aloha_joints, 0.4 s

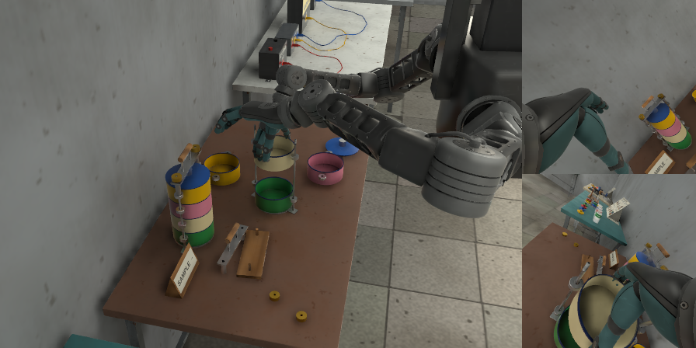R joints 20 42 -20 108 66 -76 -30, 505 -218 213, 1 0 -100, 52 86 0, 96, tips 16 -23 118, 21 110 121, 4 110 124, -12 107 122. L joints 131 60 -123 127 -128 43 -117, 550 158 475, 41 -8 -91, -82 40 -41, 96, tips 15 12 123, 21 -106 124, 4 -106 125, -13 -107 122. Torso joints 409. Base. Camera 430 1193 1125, 7 -81 -58, -100 -8 -1
[2.287, 1.047, -2.140, 2.218, -2.236, 0.747, -2.049, 1.00, 0.015, 0.012, 0.123, 0.021, -0.106, 0.124, 0.004, -0.106, 0.125, -0.013, -0.107, 0.122, 0.348, 0.729, -0.354, 1.882, 1.157, -1.319, -0.527, 1.00, 0.016, -0.023, 0.118, 0.021, 0.110, 0.121, 0.004, 0.110, 0.124, -0.012, 0.107, 0.122, 0.409, 0.000, 0.000, 0.000]

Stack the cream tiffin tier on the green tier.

[2.286, 1.046, -2.140, 2.217, -2.237, 0.747, -2.049, 1.00, 0.015, 0.012, 0.123, 0.021, -0.106, 0.124, 0.004, -0.106, 0.125, -0.013, -0.107, 0.122, 0.277, 0.696, -0.389, 1.788, 1.123, -1.201, -0.624, 1.00, 0.011, 0.002, 0.124, 0.019, 0.086, 0.126, 0.005, 0.090, 0.126, -0.011, 0.097, 0.124, 0.409, 0.000, 0.000, 0.000]
